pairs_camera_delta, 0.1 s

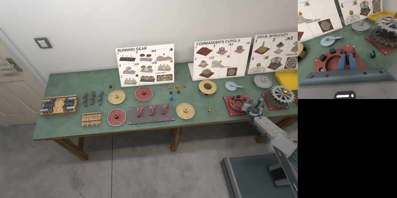R 687 24 1213, 31 -38 87, 94 28 -21, 11. Base. Camera 1127, -3 -53 -84

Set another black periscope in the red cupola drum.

position x=+1 y=+2 z=+3 rotation rx=+0.0 ry=+0.0 rz=-0.1 grip=-11 | base forward=+0 left=+0 turn_left=+0.0
